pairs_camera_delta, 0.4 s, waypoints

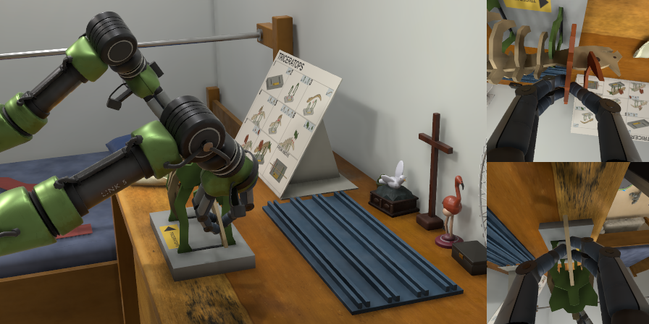R -38 98 1175, -15 68 72, -95 10 -30, 0, tips 0 -8 145, 12 9 146, -12 9 146. L -135 -73 1422, 55 76 36, -27 -25 93, 0, tips 0 8 145, 12 -9 146, -12 -9 146. Base. Camera 593, -4 -95 -32

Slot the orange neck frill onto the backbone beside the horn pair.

R: position x=+0 y=+0 z=+1 grip=+6 thumb thumb_x=+0 thumb_y=-4 thumb_z=+0 index index_x=+0 index_y=+4 index_z=+0 middle middle_x=+0 middle_y=+4 middle_z=+0 | L: position x=+0 y=+1 z=+0 rotation rx=+0.0 ry=-0.1 rz=+0.1 grip=+7 thumb thumb_x=+0 thumb_y=+4 thumb_z=+0 index index_x=+0 index_y=-4 index_z=+0 middle middle_x=+0 middle_y=-4 middle_z=+0 | base forward=+0 left=+0 turn_left=+0.0
